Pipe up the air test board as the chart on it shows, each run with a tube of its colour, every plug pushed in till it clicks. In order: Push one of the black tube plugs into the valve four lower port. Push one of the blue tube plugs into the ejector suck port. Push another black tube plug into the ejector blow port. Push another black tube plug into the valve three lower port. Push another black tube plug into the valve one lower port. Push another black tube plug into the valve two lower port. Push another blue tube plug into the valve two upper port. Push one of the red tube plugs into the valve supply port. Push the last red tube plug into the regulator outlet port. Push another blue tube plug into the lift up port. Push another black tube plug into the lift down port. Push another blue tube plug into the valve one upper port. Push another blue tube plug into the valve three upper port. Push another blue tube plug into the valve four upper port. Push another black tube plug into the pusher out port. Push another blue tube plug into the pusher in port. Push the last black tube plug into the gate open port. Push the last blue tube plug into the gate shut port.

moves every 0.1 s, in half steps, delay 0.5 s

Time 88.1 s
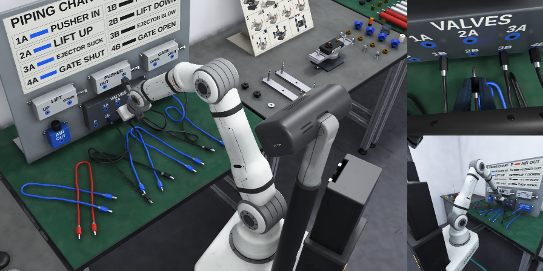C543 R442793570467586538575500566011e516688496

R497500502
R494500506499500498500
R493500507
R494498509497500499500
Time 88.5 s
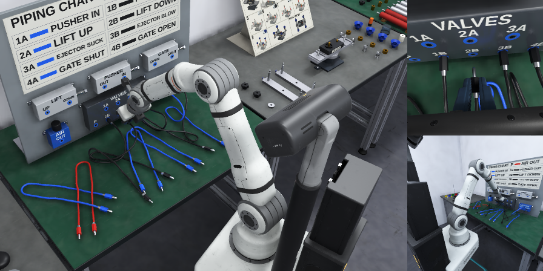C543 R443793570467586538575500566011e516687496

R494498509
R492498510
R491500508
R493500507
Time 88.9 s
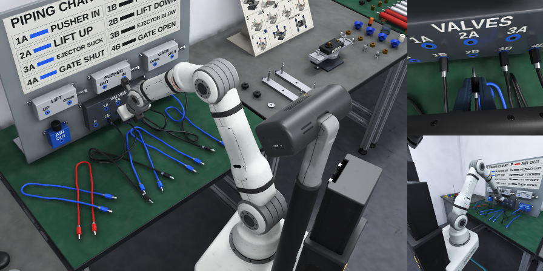C543 R442793570467587538575500566011e516688496

R492500510
R492498510
R492498510
R493498507
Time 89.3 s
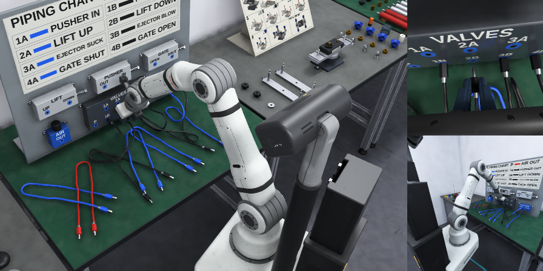C543 R441793572467587537575500566011e514689498

R491500508
R491500508
R491500511
R489500512
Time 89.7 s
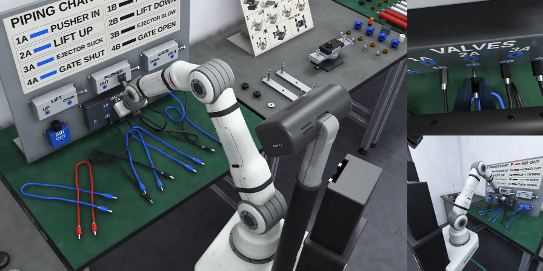C543 R439793574467587537575500566011e513690499

R489500512
R487500513
R485500517
R483500518
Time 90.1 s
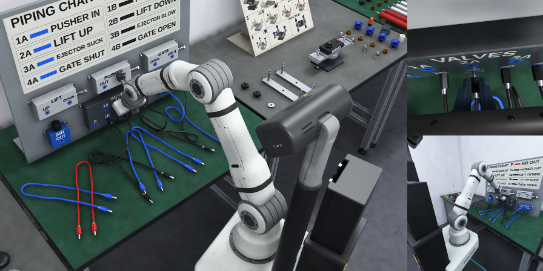C543 R438793575468587537575500566011e512691500

R485500517
R480500521
R497504502500500500500
hold
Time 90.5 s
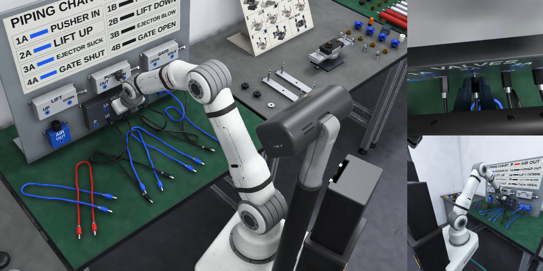C543 R437793577468588536575500566011e511692501

hold
hold
hold
hold
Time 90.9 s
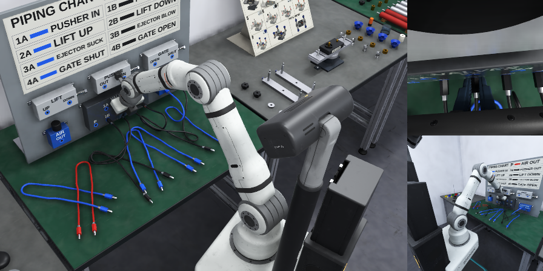C543 R436793577469588535575500566011e511693502

R500500500
hold
hold
hold
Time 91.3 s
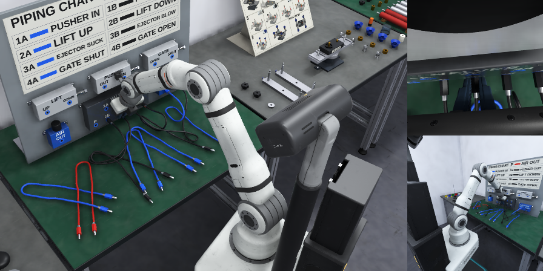C543 R436793577469588535575500566011e511693502

R500500500500500500517
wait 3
R500500500
hold
hold
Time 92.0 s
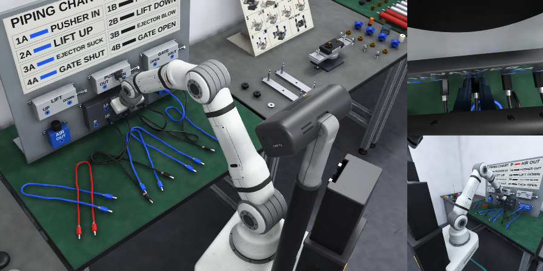C543 R436793577469588535575500566011e511692501

R506488494
R515470483
R524452460500486500500
R527446436500466500500
R522454425500446500500
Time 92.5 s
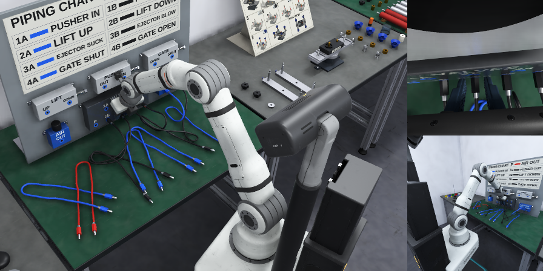C543 R436793577469588535575500566028e511693501

R513468423500436500500
R506482426500430500500
R504488427500430500500
R502490428498430501500
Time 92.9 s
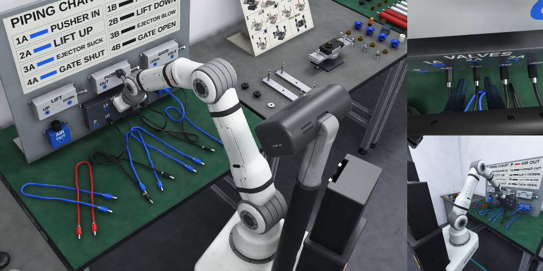C543 R439786572466588533571500571028e515689498

R501490430498430501500
R500492432498428501500
R500492432498428501500
R500494432498430501500
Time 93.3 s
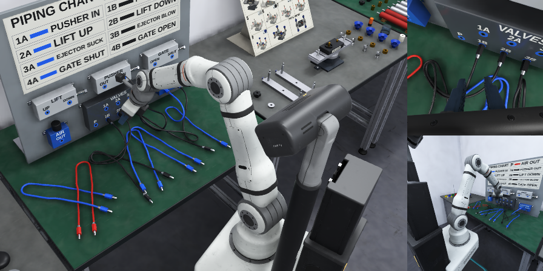C543 R442780556455588516533499595028e524682490

R500496432500430500500
R500500435500430500500
R499502438497430499500
R497504439497430499500
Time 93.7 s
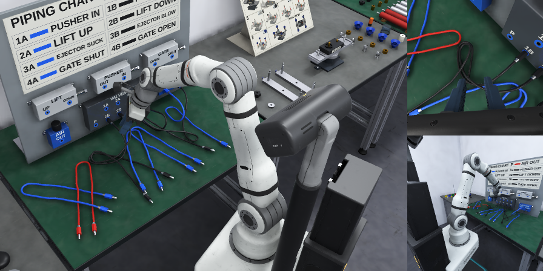C543 R443778542453588492483500599028e526681488

R496506437500430500500
R496508440500430500500
R495510443498430501500
R492514445497432499500
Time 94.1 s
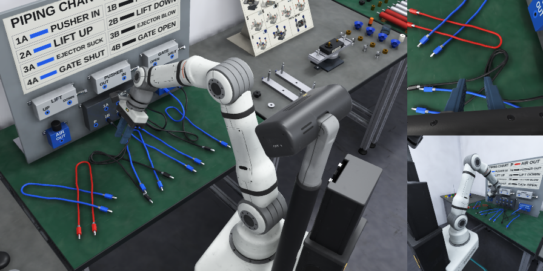C543 R443778528462588470438500579028e524682489

R492516445499432498500
R490520446499430498500
R490522449498430501500
R490522449498432501500
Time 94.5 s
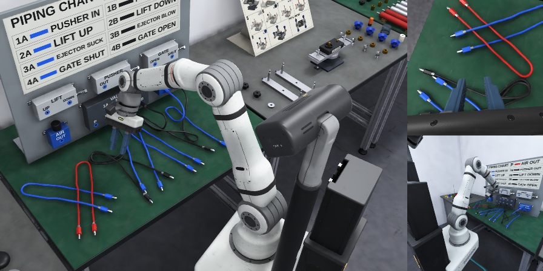C543 R442779516481588456408500539028e518684490

R490522449500432500500
R490522449499432498500
R489524452499430498500
R489528452500430500500
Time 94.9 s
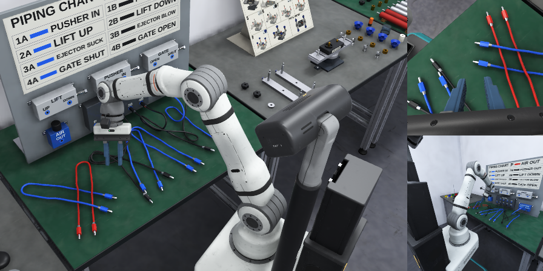C543 R441783504505587451401501490028e508689489

R488534450500432500500
R491534458500442500500
R494530470500458500500
R496518483500476500500
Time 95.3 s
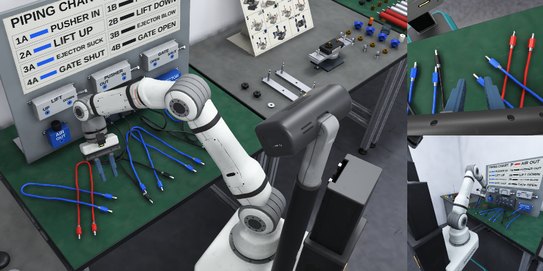C543 R439787494528587459417500444028e498693486

hold
hold
hold
R501500497499500503500
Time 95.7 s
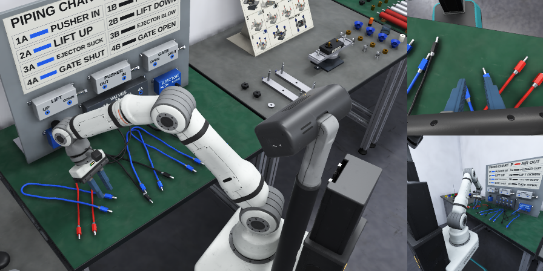C543 R437794485543587476450501413028e490698478

R498512487503500508500
R498526475506502513500
R496542473506502513500
R498548482504502509500
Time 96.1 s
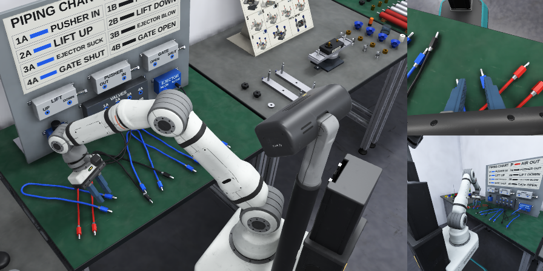C543 R436796484545587479456501410028e488699476

R498542494
R499528498
hold
hold
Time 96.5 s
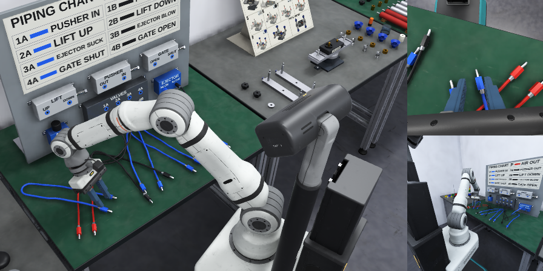C543 R436799480540590481456500410028e489698475

R500502500
hold
R500502500500500500472
hold
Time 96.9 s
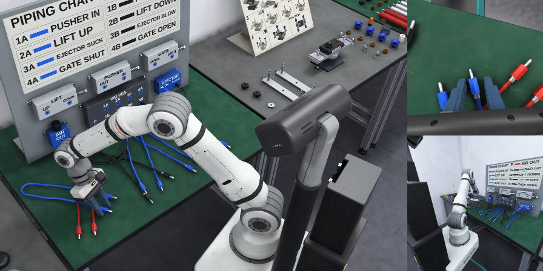C543 R436807479537591481455500411028e487699474

hold
hold
hold
hold
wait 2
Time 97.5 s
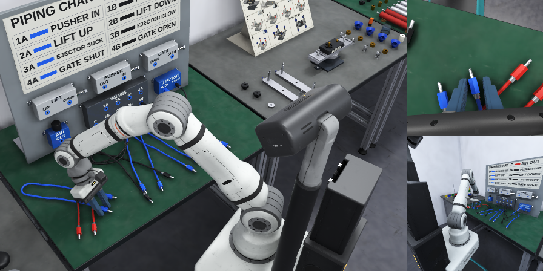C543 R435807479537591481455500411020e487699474

R503496501
R503474501
R502450503500504500500
R505432521500524500500
R508430540500548500500
R511442555499562498500
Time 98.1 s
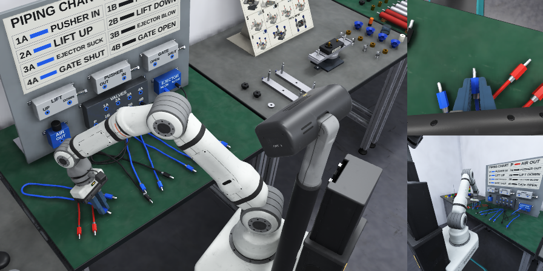C543 R435807479537591481455500411011e487699474

R512456557499566498500
R510466558497568499500
R513468559497568499500
R513470559499568498500
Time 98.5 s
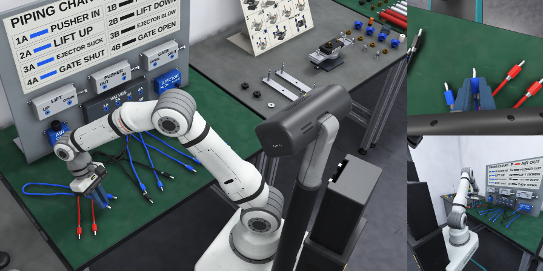C543 R436798480536591479450500414011e491696475

R510472558499568498500
R510474558497568499500
R511476560497568499500
R511478560498568501500
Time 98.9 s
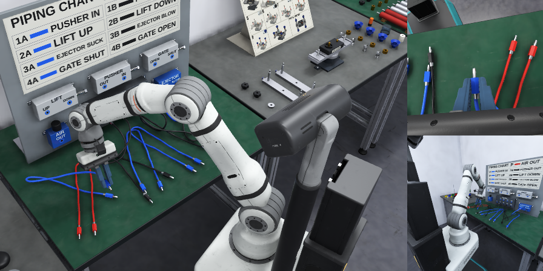C543 R438788492523591464416499445011e500691482

R511480560500568500500
R511482560498570501500
R511484560498568501500
R511486560498568501500
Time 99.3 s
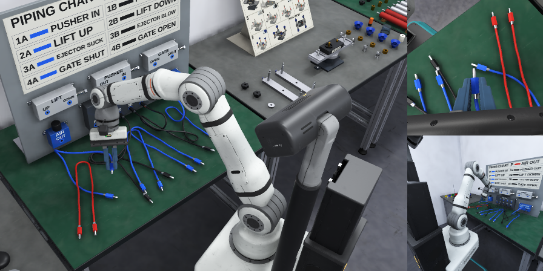C543 R440783504504590456400500491011e508688487

R511490560500568500500
R511492560501568502500
R513494561499568503500
R513496561499568503500
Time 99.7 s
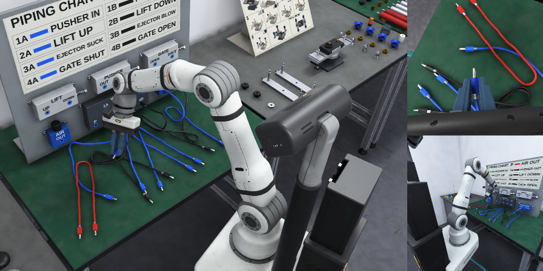C543 R442779516482589458408500540011e517684489

R513498561499570503500
R511498560501568502500
R513500561501568502500
R511502563501568502500
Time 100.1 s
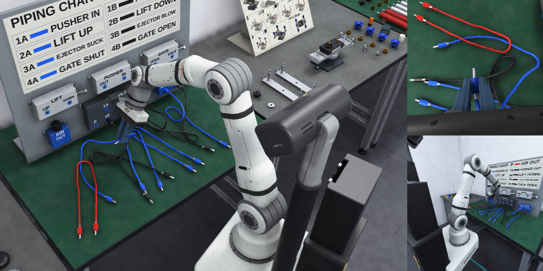C543 R444776529463588471438500578011e524682488

R510502561501570502500
R507502560501570502500
R501506562501568502500
R489512566501566502500
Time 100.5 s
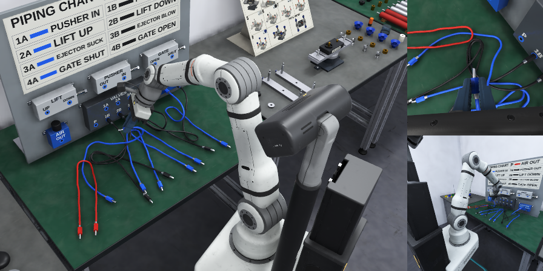C543 R447776541452587492482500598011e529680487

R479518565500564500500
R472520555500552500500
R472518541501538502500
R482510524501522502500
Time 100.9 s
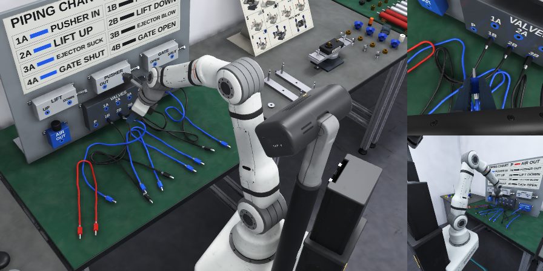C543 R449776554453587516531500595011e530679486

hold
R500500500
hold
hold
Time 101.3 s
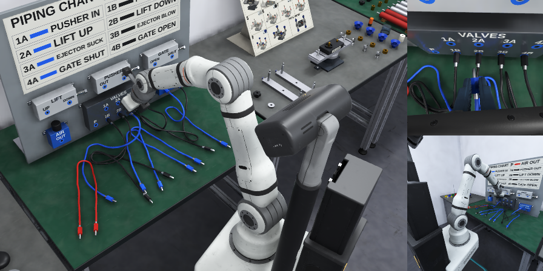C543 R445780567463587534568500574011e523683490

R498500504499500498500
R496500508
R494500509499500498500
R494498509
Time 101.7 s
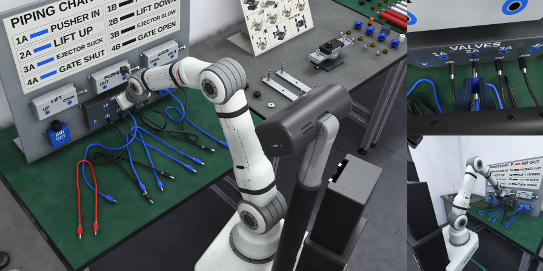C543 R442781570466586538575500567011e520684492

R494496509499500498500
R494498509
R491500508
R491500508
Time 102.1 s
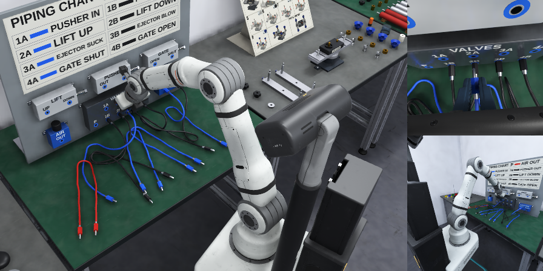C543 R442781571467587537575500567011e519685493

R491500508
R494498509
R494498509
R492500510
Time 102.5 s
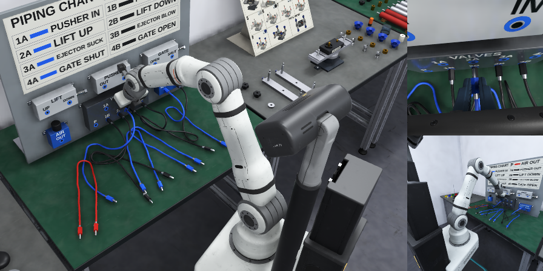C543 R440781573468587537575499567011e518686494

R492500510
R491502511
R491502511
R491502511
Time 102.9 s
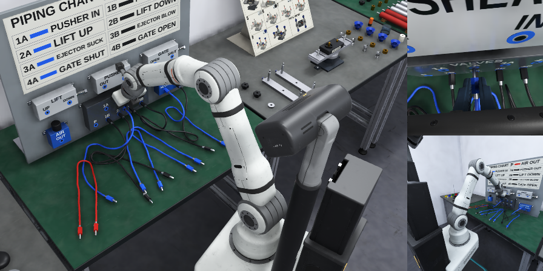C543 R439781574468587537575499567011e517687495

R489502512
R486502515
R485502517501500502500
R482504520
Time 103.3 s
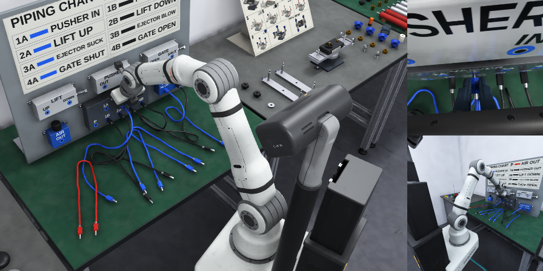C543 R437781576468587537575499567011e516688497

R480504523
R497504502501500502500
R502502499
hold
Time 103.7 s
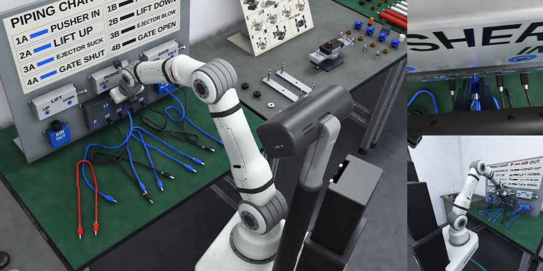C543 R437780577469588536575499566011e515689498

hold
hold
hold
R500502500503500501500
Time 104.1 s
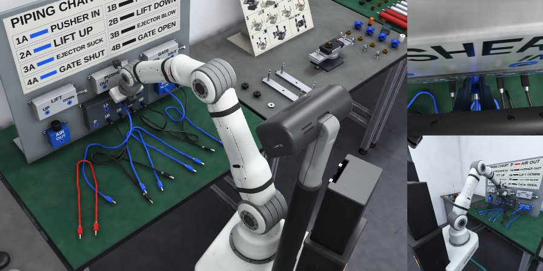C543 R436781577468588536575500566011e514689498

hold
hold
hold
R500502500498500501517
hold
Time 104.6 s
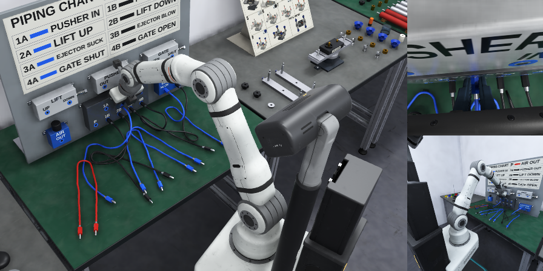C543 R436781577468588536575500567011e515689498

R500500500499500498500
hold
hold
hold
R506490494
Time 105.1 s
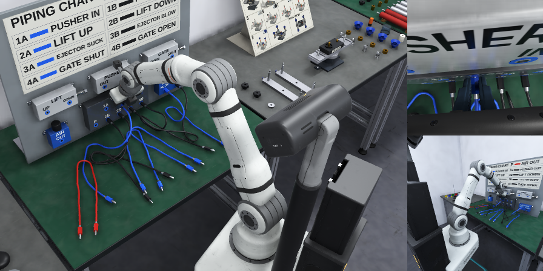C543 R436781577467587537575500566014e515689498

R515470483
R522454458501490502500
R522450429501470502500
R515464408500452500500
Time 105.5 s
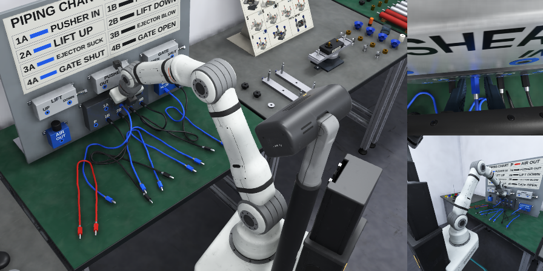C543 R436781577468587537575500566028e515689498

R506484402499440498500
R499500402499434498500
R495508404500432500500
R493510404498432501500
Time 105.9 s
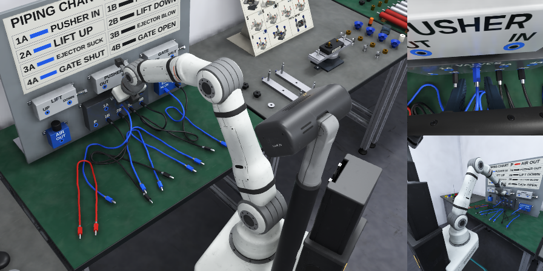C543 R439775571466587535571500570028e519686494

R493512404497432499500
R494512405497432499500
R494512405500432500500
R494514405500432500500
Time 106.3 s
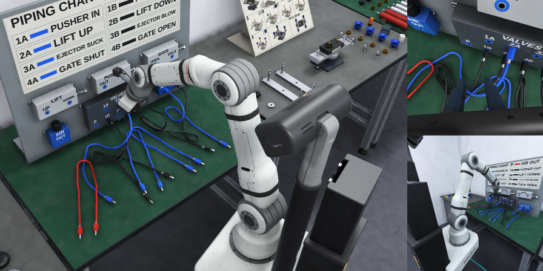C543 R441772552455587518536499593028e527680485

R492518406498432501500
R494520405497432499500
R494520405497432499500
R494520405500432500500
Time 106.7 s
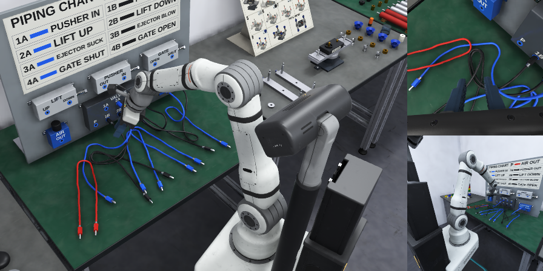C543 R440774532451587495489500599028e529678482

R495524407500434500500
R495526407500434500500
R493528408497432499500
R493528408497432499500
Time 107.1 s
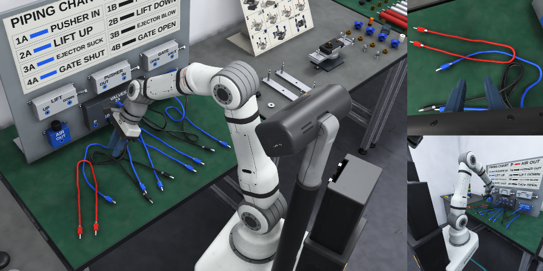C543 R439778513459587473444500583028e527679481

R494530410499434498500
R496532408500434500500
R496538408498434501500
R495538421498442501500
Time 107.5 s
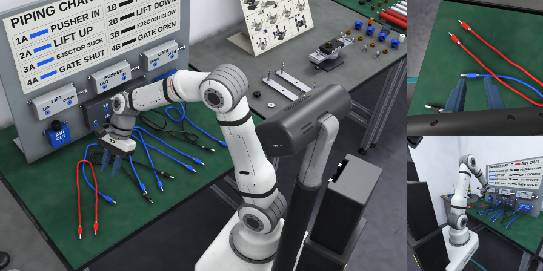C543 R438783493476587458412499548028e520681480

R497534442500458500500
R499524467500476500500
R500510486500490500500
hold
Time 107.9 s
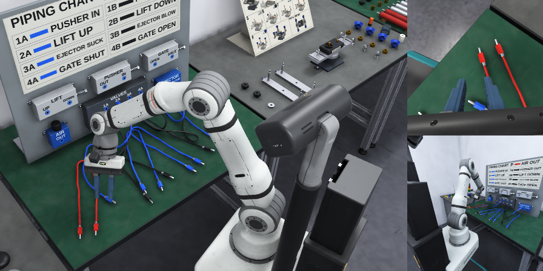C543 R437789474499587451400500502028e510684477

hold
hold
R487514495500510500500
R474530491503520501500
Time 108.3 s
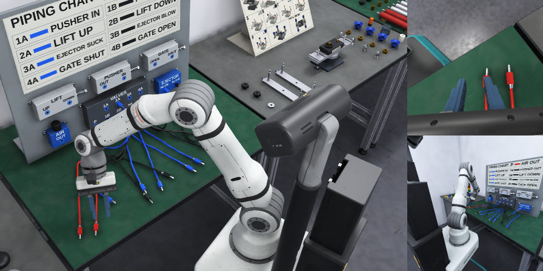C543 R436795464512587452403500475028e501689473

R474546491503520501500
R484550494503514501500
R493542497
R497528499
R500512500
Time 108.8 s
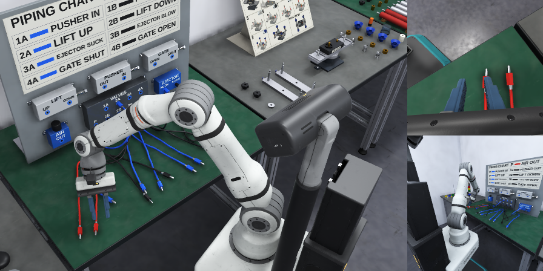C543 R436796463511587452403500477028e500689473

hold
hold
R500504500500500500472
hold
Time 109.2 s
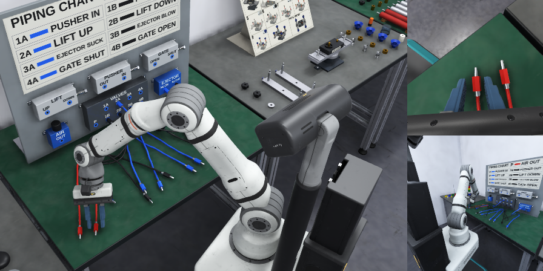C543 R432806462506588453401500487028e495693474

hold
hold
hold
hold
R499502498
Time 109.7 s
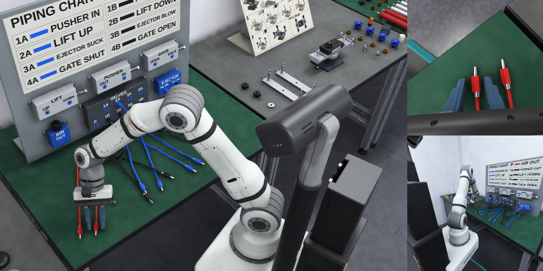C543 R432807462506588453401500487028e495693474

hold
R499486498
R499462498
R500436514500514500500
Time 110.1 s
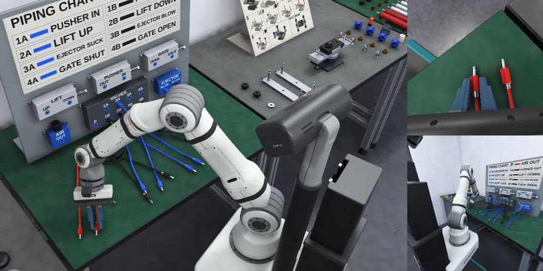C543 R432807462506588453401500487013e495693474

R500422543500536500500
R501424569498556501500
R502438581498566501500
R503452583499568498500
R501460584499568498500
